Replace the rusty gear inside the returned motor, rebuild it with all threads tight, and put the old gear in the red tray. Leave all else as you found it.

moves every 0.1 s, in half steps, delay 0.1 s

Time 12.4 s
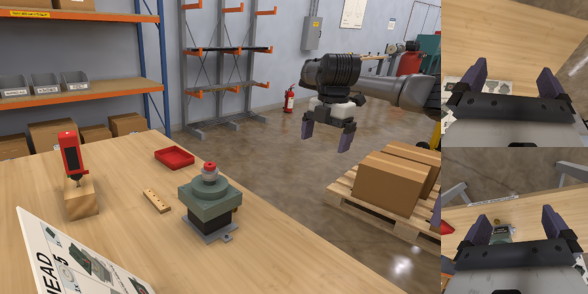C524 R569566405500600500563500422094e585535484 L589562315500600500562500422094e653526266

hold
R500496500 L500496500
R500486500e500486500 L500486500e500486500
R500474500e500472500 L500474500e500472500
R500462500e500460500 L498460500e500460500
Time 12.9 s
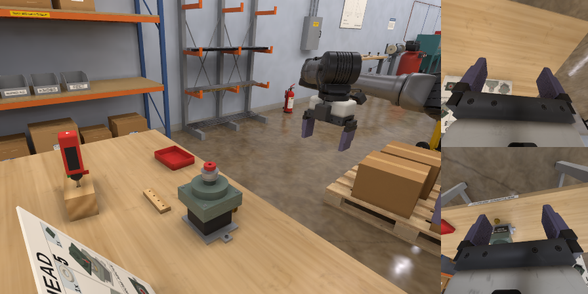C524 R569563405500600500563500422094e584532484 L589559315500600500562500422094e653523266

R500452500e500456500 L500452500e500456500
R500444500e498452498 L500444500e500450502
R500448500e498454498 L500450500e500452500
R500456500e500456500 L500456500e500456500
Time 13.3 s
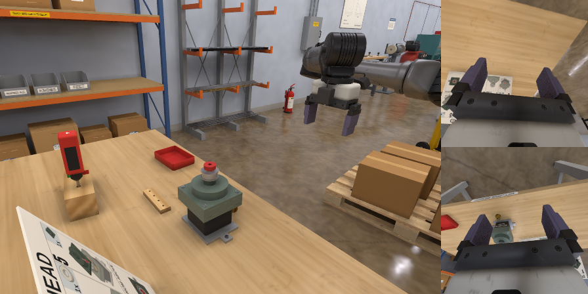C524 R569553405500600500563500422094e584523484 L589548315500600500562500422094e653513266

R500456500e500456500 L500456500e500456500
R500454500e500456500 L500454500e500454500
R498458500e500456500 L500458500e500456500
R500458500e500456500 L500458500e500458500
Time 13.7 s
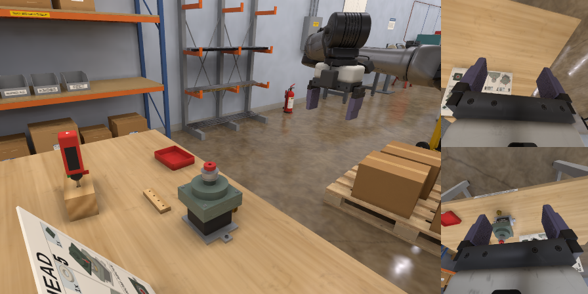C524 R569544405500600500563500422094e584514484 L589539315500600500562500422094e653504266

R500458500e500456500 L500458500e500458500
R500456500e500456500 L500456500e500456500
R500458500e500456500 L500458500e500456500
R500456500e500456500 L500456500e500456500
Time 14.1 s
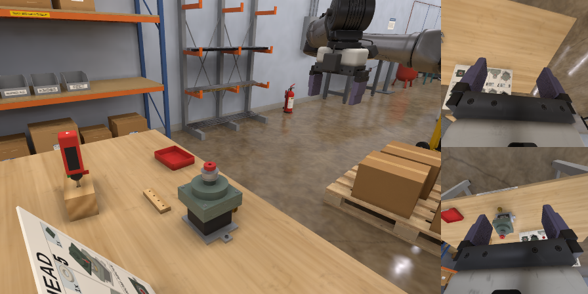C524 R569535405500600500563500422094e584504484 L589530315500600500562500422094e653495266

R500458500e500458500 L500458500e500458500
R500464500e502460500 L500464500e500462500
R500478500e502468502 L500478500e500472498
L500492500
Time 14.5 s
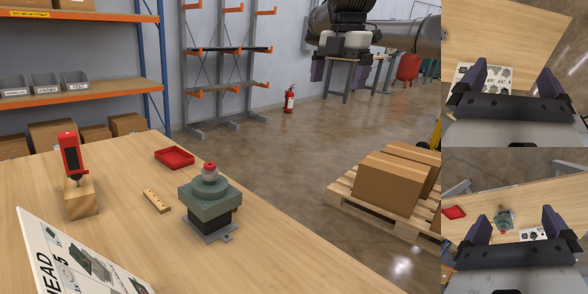C524 R569527405500600500563500422094e584496484 L589523315500600500562500422094e653487266

hold
hold
R500496500
hold
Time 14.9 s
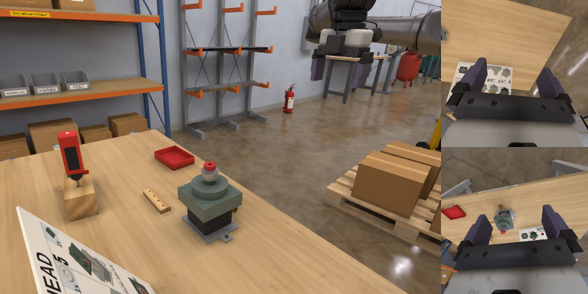C524 R569528405500600500563500422094e585496484 L589523315500600500562500422094e653487266

hold
B500497502
B500492507
B500485512
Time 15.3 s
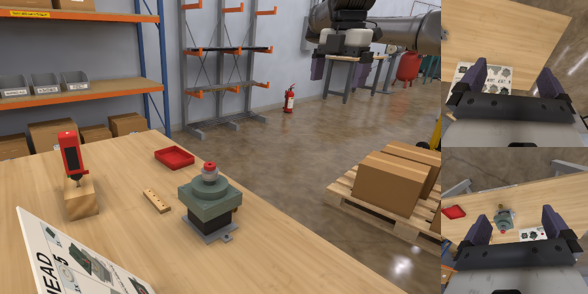C524 R568527405500600500563500422094e583496484 L589523315500600500563500422094e653487266

B500479516
B499473520
B499467524
B498461528
